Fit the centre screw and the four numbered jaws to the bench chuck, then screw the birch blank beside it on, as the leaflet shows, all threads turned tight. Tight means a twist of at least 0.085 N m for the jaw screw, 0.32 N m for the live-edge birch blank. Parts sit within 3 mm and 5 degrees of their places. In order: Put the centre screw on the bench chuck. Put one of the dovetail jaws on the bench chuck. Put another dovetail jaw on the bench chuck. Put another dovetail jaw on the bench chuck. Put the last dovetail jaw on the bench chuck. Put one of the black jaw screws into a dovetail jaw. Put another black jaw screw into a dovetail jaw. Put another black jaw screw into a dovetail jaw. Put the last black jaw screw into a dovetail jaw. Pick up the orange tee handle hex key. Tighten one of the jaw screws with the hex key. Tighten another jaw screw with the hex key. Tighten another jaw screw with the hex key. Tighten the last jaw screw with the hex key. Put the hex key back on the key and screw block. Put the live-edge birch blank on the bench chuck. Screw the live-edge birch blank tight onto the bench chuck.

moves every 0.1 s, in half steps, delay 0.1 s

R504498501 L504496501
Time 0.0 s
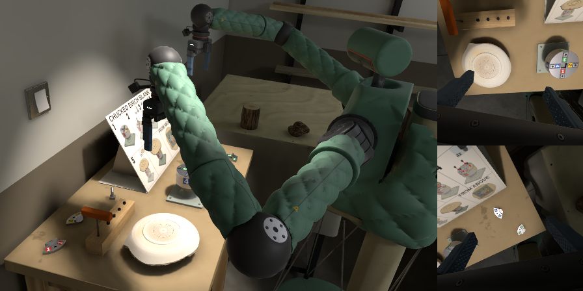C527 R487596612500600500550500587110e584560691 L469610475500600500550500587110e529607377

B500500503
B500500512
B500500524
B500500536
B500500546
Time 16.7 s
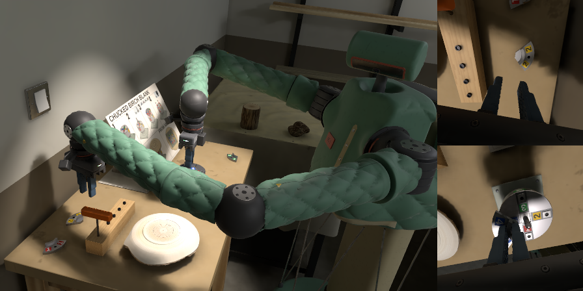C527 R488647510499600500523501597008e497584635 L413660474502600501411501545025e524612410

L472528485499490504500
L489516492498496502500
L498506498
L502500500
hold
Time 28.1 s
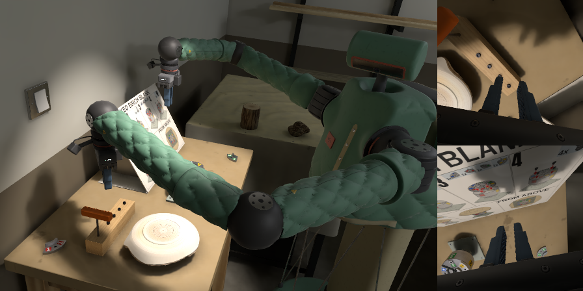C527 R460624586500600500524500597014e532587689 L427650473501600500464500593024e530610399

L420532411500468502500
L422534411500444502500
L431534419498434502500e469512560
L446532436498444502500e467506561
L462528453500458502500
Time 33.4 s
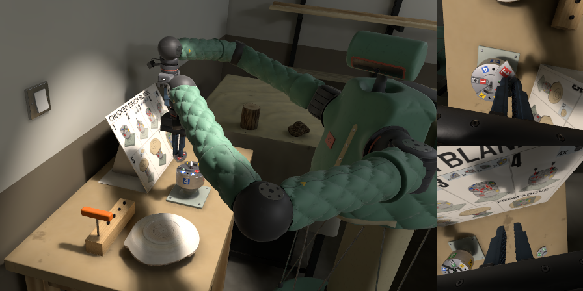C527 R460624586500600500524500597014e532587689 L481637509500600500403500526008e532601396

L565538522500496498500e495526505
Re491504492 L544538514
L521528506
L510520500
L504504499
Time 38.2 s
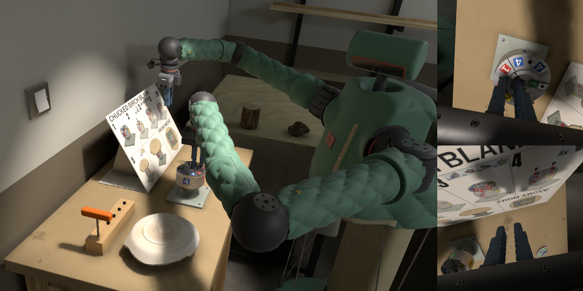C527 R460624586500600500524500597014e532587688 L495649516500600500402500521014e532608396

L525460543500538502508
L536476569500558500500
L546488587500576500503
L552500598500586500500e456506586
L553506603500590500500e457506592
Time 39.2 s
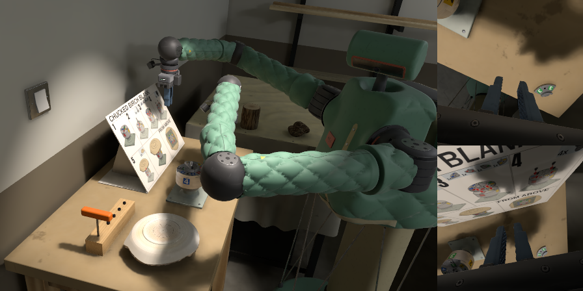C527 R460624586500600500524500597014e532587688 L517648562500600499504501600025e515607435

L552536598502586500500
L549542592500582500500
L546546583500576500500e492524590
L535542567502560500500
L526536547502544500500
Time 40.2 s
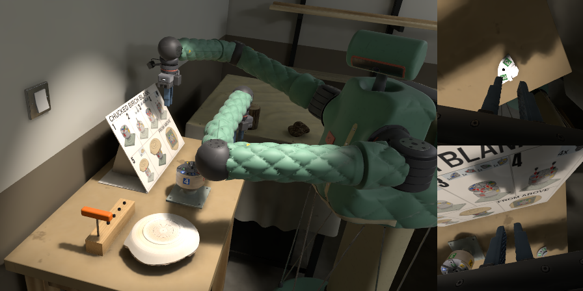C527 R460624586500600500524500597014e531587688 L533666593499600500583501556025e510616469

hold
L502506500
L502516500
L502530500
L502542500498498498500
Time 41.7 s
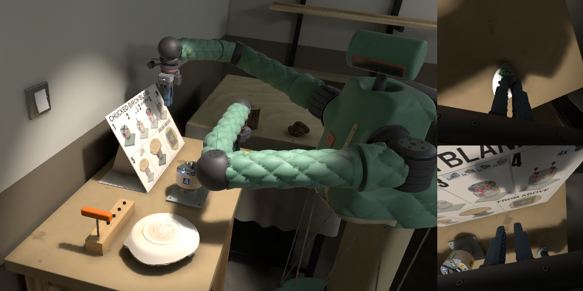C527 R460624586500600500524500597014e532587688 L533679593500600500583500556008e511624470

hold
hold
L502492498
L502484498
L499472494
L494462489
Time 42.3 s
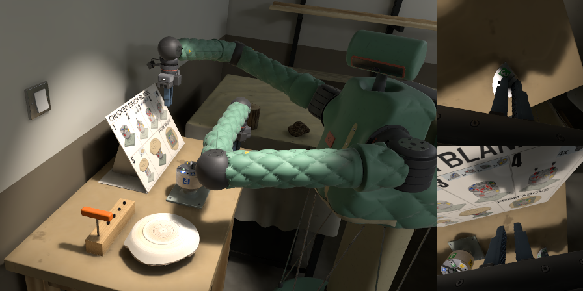C527 R460624586500600500524500597014e532587688 L533677593500600500583500556008e511624469

L483452473502504502500
L470446454500506502500
L457446435500506500500
L445446421500508500500e506472422
L440446414500508500500e509468414
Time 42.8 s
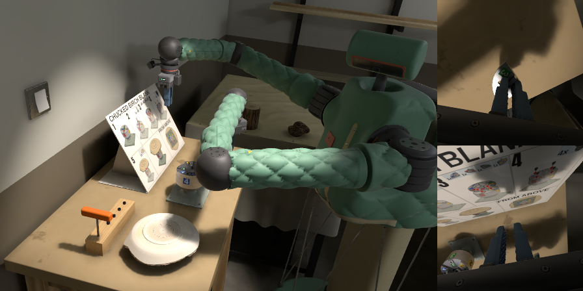C527 R460624586500600500524500597014e531587688 L524665581500600500585500552008e511617459

L442446417500510500500
L444450417500514500500
L442452415498520500500
L442456413498528500500
L441456410500536502500
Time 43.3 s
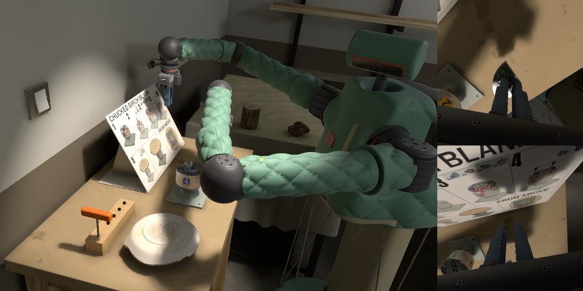C527 R460624586500600500525500597014e532587688 L507651558500600500592500539008e515609435

L441458406500542502500
L444460405500546500500
L443462407500548500500
L445466409500546502500e526492444
L453482419498540502500e525494448
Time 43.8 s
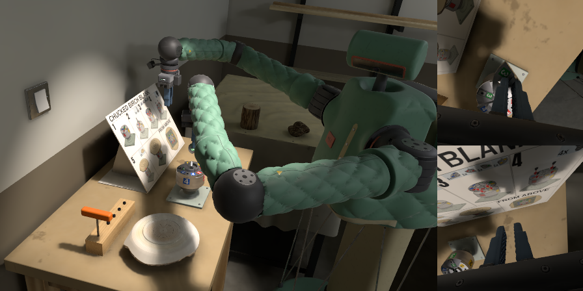C527 R460624586500600500524500597014e532587688 L490641532500600501600500498008e522606414

L464500431500532500500
L478522451500520500500
L489530470500510502500
L498528486
L503516494
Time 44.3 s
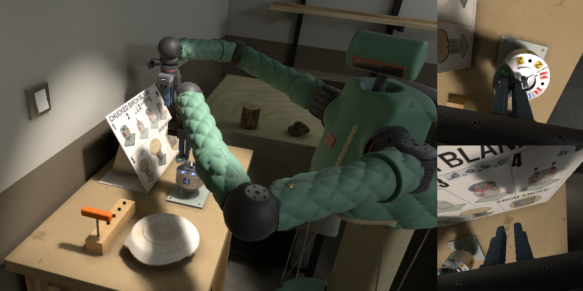C527 R460624586500600500525500597014e532587688 L483646518500600500597500477008e528607402

L504506499
hold
hold
hold
L502500498
L504506499500502500500
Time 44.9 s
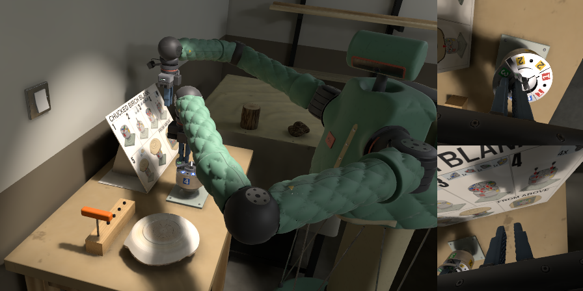C527 R460624586500600500524500597014e532587688 L483647518499600500597501477008e529609401

L508514499500504498500
L508518499
L507518497500502500500
L505512497
L504506499
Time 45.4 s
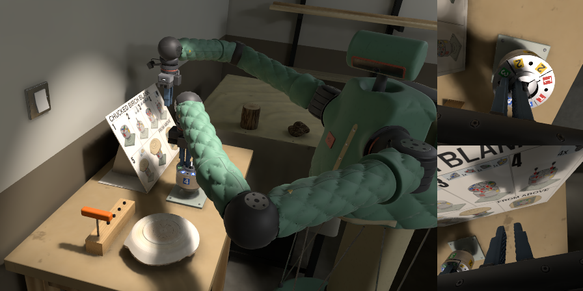C527 R460624586500600500524500597014e532587688 L484652518500600500597500475008e529612401

L502504500
hold
hold
L502498498
hold
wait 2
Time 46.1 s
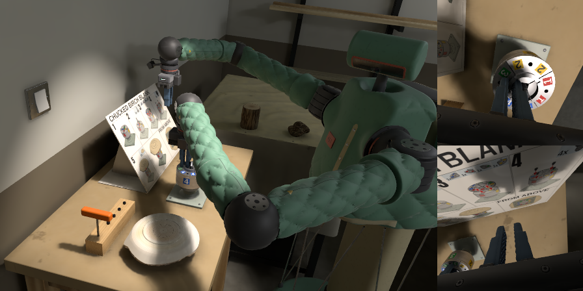C527 R460624586500600500524500597014e532588688 L484653518500600500597500475008e529612401

L502496498
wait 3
L502498498500500500510
L502498498500500500506
L502500498
hold
hold
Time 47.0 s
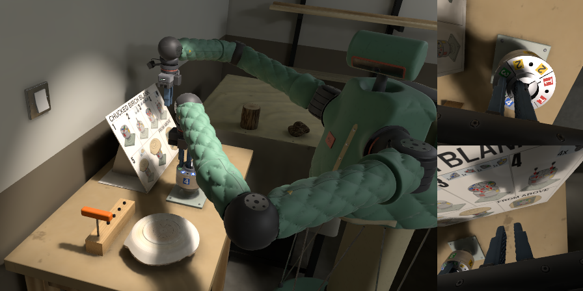C527 R460624586500600500524500597014e532587688 L484653518500600500597500475014e529612401

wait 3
L502496498
L502492498
L502482498
L502468498
L499458496500500500503
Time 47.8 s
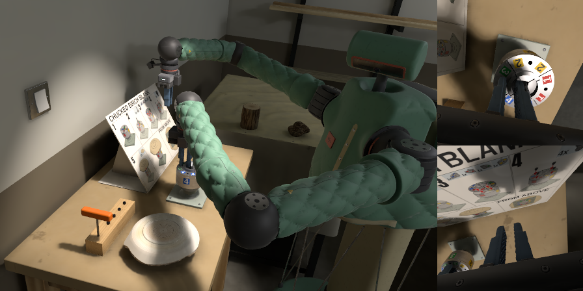C527 R460624586500600500524500597014e532588688 L484651518500600500597500475014e529612401

L486458485
L470464472500500500506
L449478454
L433492441
L423506432e506506489
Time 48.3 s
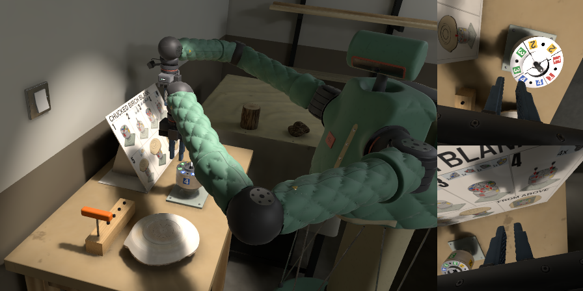C527 R460624586500600500524500597014e532587688 L475643511501600500597499475020e530607399

L419514429e506506491
L417522429e503510494
L421530431500500502503
L422538433
L431540441
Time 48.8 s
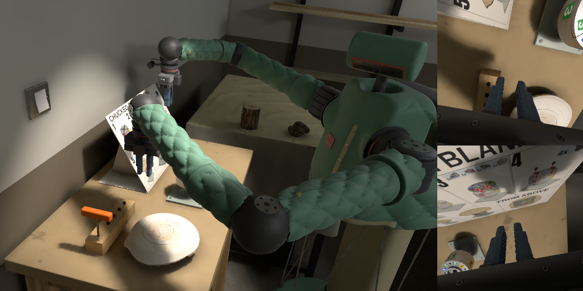C527 R460624586500600500525500597014e532588688 L452649492501600500597499475023e532609396

L448542452
L465536467
L481526480
L495514491
L500506498
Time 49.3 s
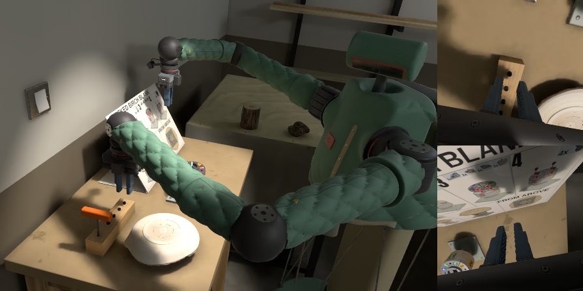C527 R460624586500600500524500597014e532588689 L440659483501600500597499475023e532614396

hold
hold
L502498498
L503508496
L503520496e497510508
L503532496
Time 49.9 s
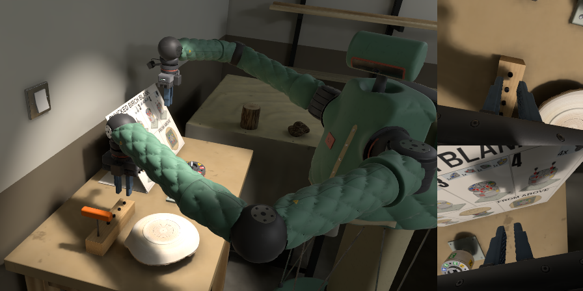C527 R460624586500600500524500597014e532588689 L440661482500600500597500475023e532615396

L503538496
L503532496
L502518498
L502506498
hold
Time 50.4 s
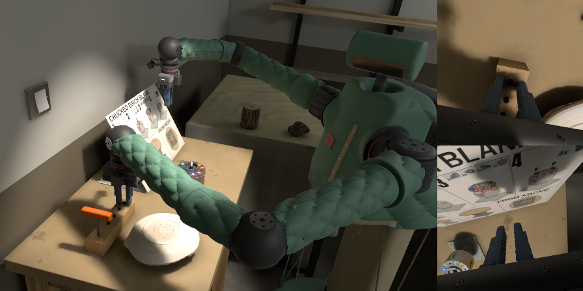C527 R460624586500600500524500597014e532588689 L440670482500600500597500475023e533619395

L502496498500500502477
hold
hold
hold
hold
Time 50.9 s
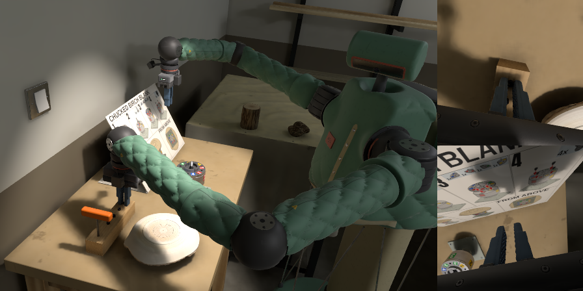C527 R460624586500600500524500597014e532588689 L440670482500600500597500475009e533619395

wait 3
L502490498
L504482499
L510468504
L519456507502500498500
L539444519
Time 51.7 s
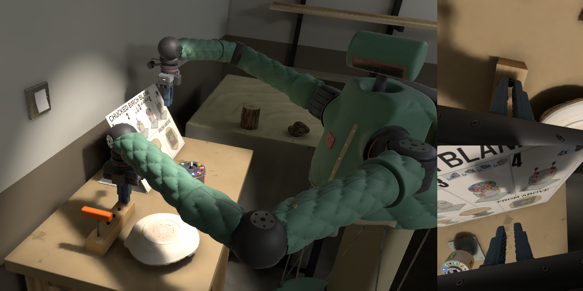C527 R460624586500600500524500597014e532588689 L441667482500600500597500475009e533618395

L560436529500498500500e500478498
L582432541e503472494
L599436550e500478498
L606446555e500484498
L604454555500498498500
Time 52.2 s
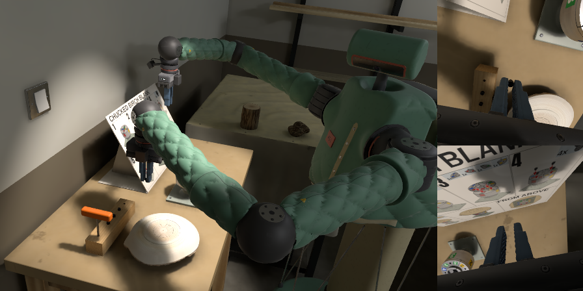C527 R460624586500600500524500597014e532587689 L459650492499600500597501476009e535610391

L600464552
L593480547
L573500535
L551512523
L526518513
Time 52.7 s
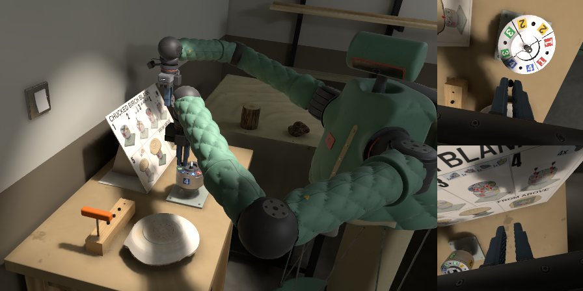C527 R460624586500600500524500597014e532588688 L484644505499600500597501477009e535608391

L511516504
hold
L502500498
hold
hold
L504502499
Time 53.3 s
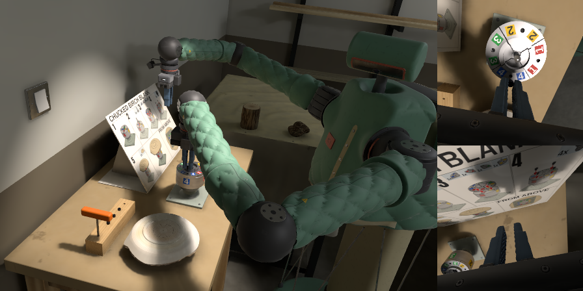C527 R460624586500600500524500597014e532588688 L487647507500600500597500477009e535610392

L504506499e497502504
L502512498
L502516498
L504518499
L502512498
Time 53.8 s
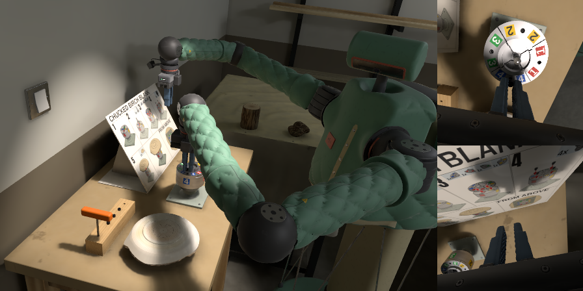C527 R460624586500600500524500597014e532588688 L487650507500600500597500477009e535611391

L502506498
L502502498
hold
hold
L502498498500498500510
hold
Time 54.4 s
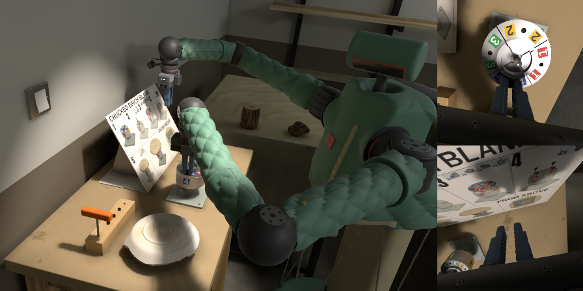C527 R460624586500600500524500597014e532588688 L487652507500600500597500477009e535612391

hold
hold
hold
hold
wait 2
L502492498
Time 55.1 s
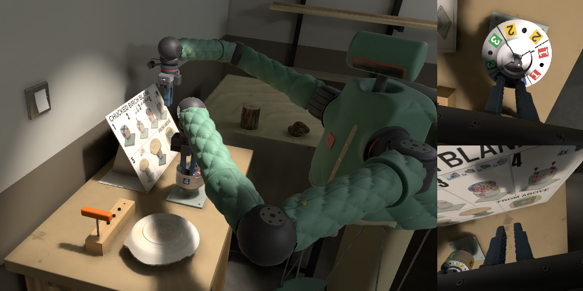C527 R460624586500600500524500597014e532588688 L487652507500600500597500478019e535612391

L502486498
L499476496
L493466493
L475464479
L453470465
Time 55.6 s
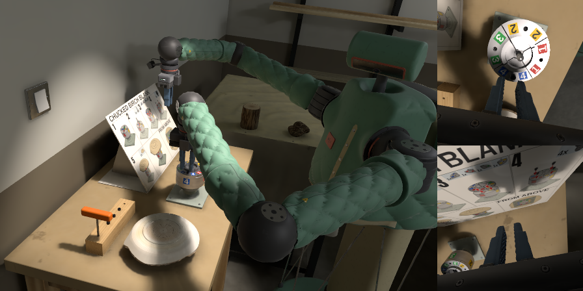C527 R460624586500600500524500597014e532588688 L485647506500600500597500478019e535610391

L430480449500500500503
L410496435e500498498
L404512432e500504500
L401520430e495512507
L402530432e489520514
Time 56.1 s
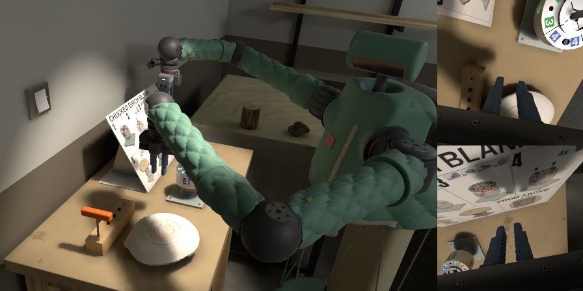C527 R460624586500600500524500597014e532588688 L462646490501600500597499478022e537608389

L406538435e489522516
L421542443e486522520
L441542455
L462538471
L480522484
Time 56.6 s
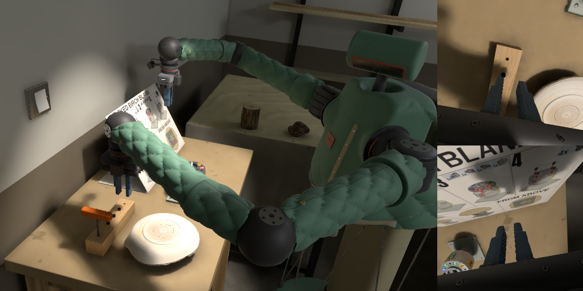C527 R460624586500600500524500597014e532588689 L440657475501600500597499478022e535613391

L495512495
L502504498
hold
hold
hold
L502508500
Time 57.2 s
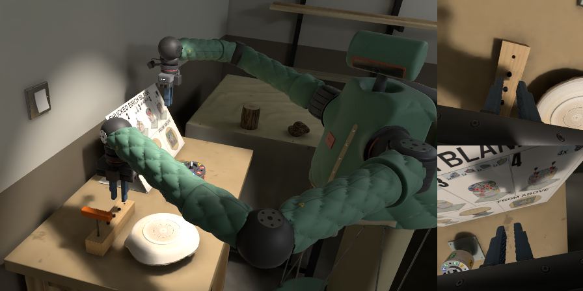C527 R460624586500600500524500597014e532588689 L439660474500600500597500478022e535614392

L502520502502502500500
L502532502
L500536502
L502532502
L504520501
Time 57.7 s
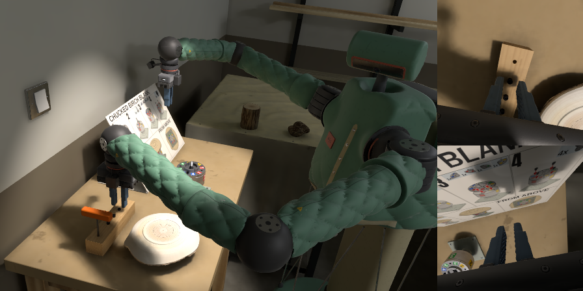C527 R460624586500600500524500597014e532588689 L438667475500600501597500477022e535618392

L502506498
hold
hold
L502496498500500502478
hold
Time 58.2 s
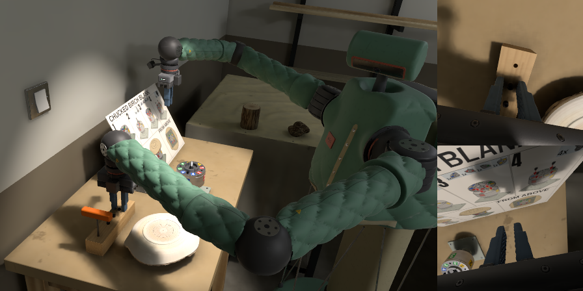C527 R460624586500600500524500597014e532588689 L438670475500600501597500477022e535620392

L504498499500500500500
hold
L502498498
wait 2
L502492498
L502484498e492492511
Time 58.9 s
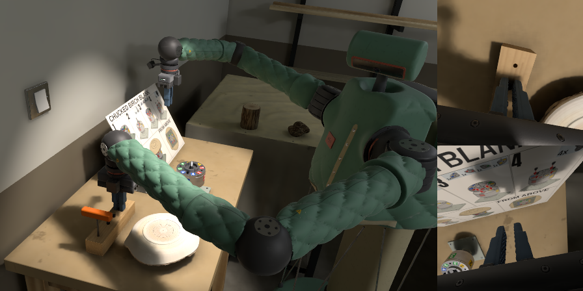C527 R460624586500600500524500597014e532588689 L438670475500600500597500477009e535620392

L508470503
L514460513
L528456527
L543450544
L560450563
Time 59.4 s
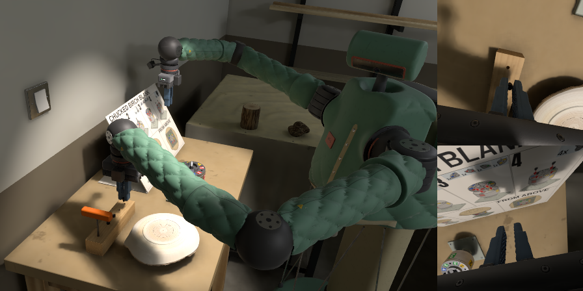C527 R460624586500600500524500597014e532588689 L442661480500600500597501477009e535616392

L572450578e481484525
L577450583e481484527
L577450583500500498500e478484533
L579452581e478482533
L581456579
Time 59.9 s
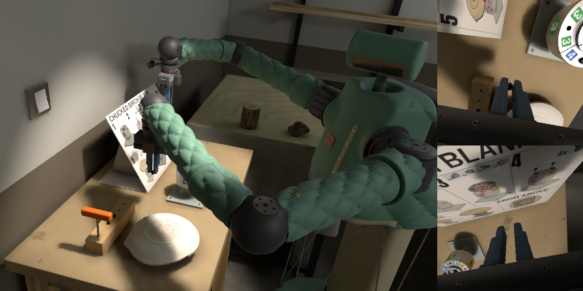C527 R460624586500600500524500597014e532587689 L462648501500600500597500477009e532610396

L583460580
L586470576
L586488568
L581502557
L560516539e486514522
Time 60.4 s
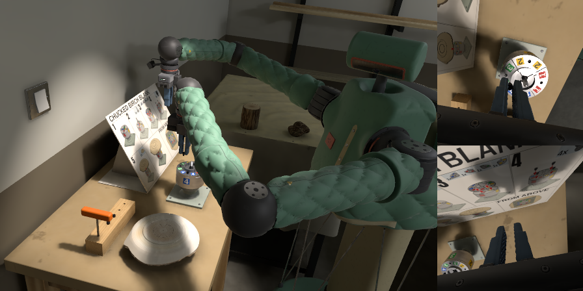C527 R460624586500600500524500597014e532588688 L484641522500600500597500477009e527607404

L542524526e491512519
L521522510e494514509
L508516501500498500500e497520508
L502506498e497514506
hold
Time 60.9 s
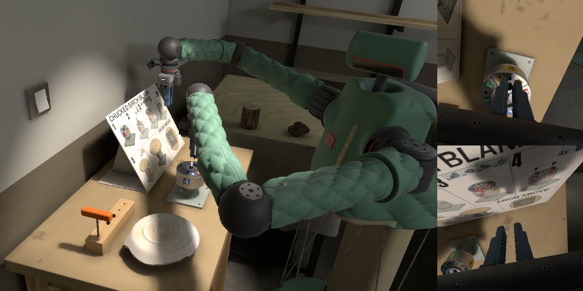C527 R460624586500600500524500597014e532588688 L491647527500600500597500478009e526609407

hold
hold
L502502498
L502506498
L502512498
L502516498
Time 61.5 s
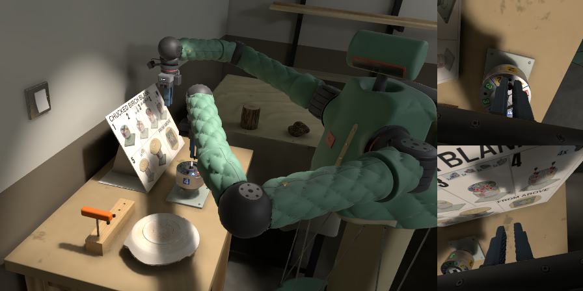C527 R460624586500600500524500597014e532587688 L492648527500600500597500478009e526610407

L502514498
L502510498
L502506498
hold
L502498498
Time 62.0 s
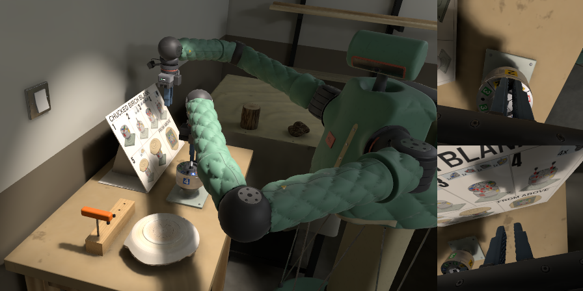C527 R460624586500600500524500597014e532587688 L492652527500600500597500478009e526612406

hold
hold
hold
L502498498500500500510
hold
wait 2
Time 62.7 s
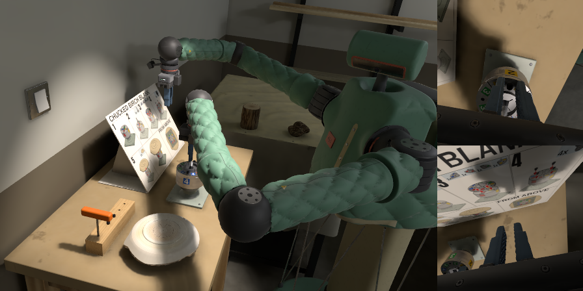C527 R460624586500600500524500597014e532587688 L492652527500600500597500478019e526612406

hold
hold
L502492498
L502486498
L500472498
L496456497
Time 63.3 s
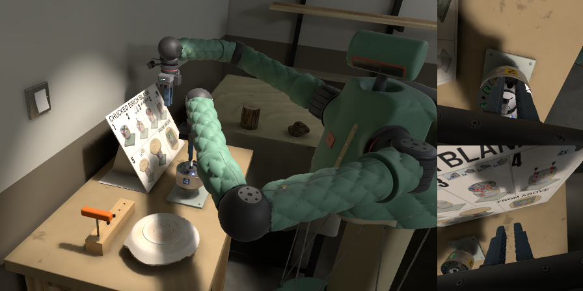C527 R460624586500600500524500597014e532587688 L492651527500600500597500478019e526612407

L486450485500500500503
L471452468
L451466447
L436488428e518500469
L426506414e520504465
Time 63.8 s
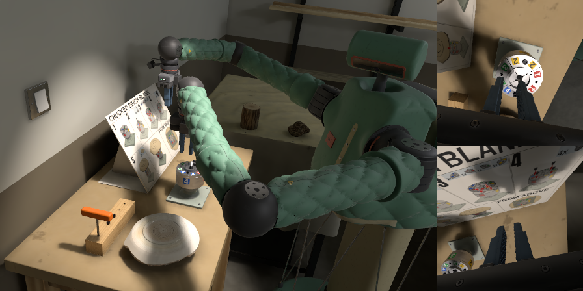C527 R460624586500600500524500597014e532587688 L482640518501600500597499478022e527606404

L421518409
L421524409500500502500
L421528407
L425528410
L425528410e511514486
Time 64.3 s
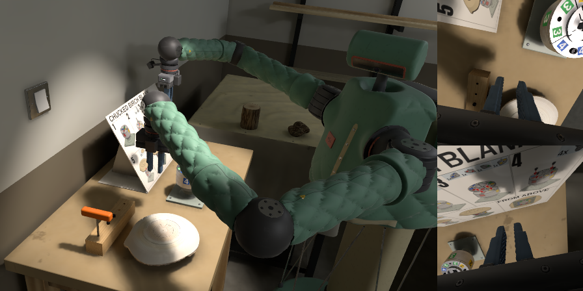C527 R460624586500600500525500597014e532587689 L460647493501600500597499478022e534609393

L423530407e505512493
L423530409e502516498
L434532423e497518506
L448530438
L467524460
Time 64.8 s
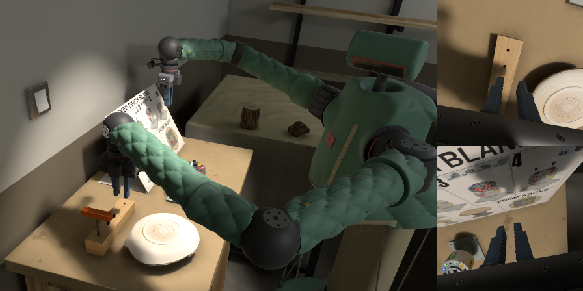C527 R460624586500600500524500597014e532587689 L440656470501600500597499478022e537612389

L485516479
L497510493
hold
L502498498
hold
hold
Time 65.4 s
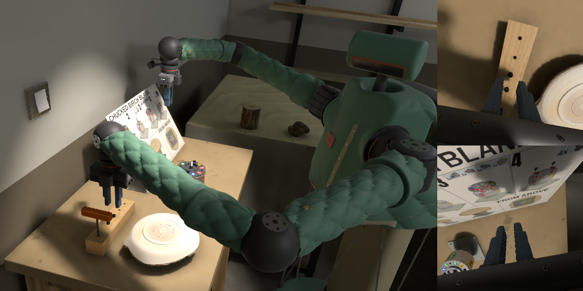C527 R460624586500600500524500597014e532587689 L436660466500600500597500478022e537614389

L502508500
L504520501
L504534501
L504540501
L504532501
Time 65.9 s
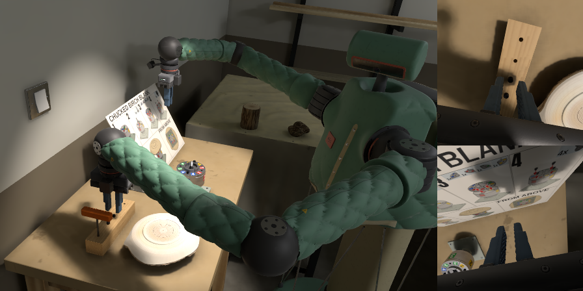C527 R460624586500600500524500597014e532588689 L436666467500600500597500478022e537617389

L504518501
L502506498
hold
hold
L502496498502500500478
